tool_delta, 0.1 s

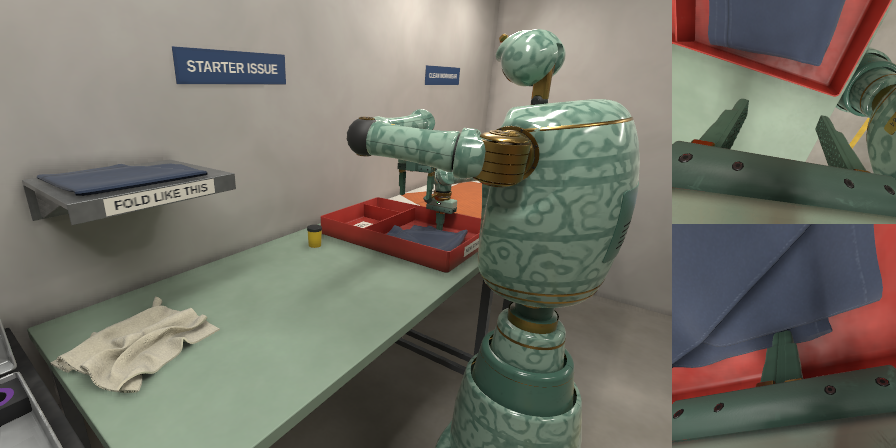R 416 534 1509, -1 100 0, -74 -1 67, 0. L 248 313 1209, 0 100 0, 80 0 -60, 80. Base. Camera 554, 0 32 95, 100 1 0

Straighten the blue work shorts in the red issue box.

R501507502500500500501 L500500500 B500500500
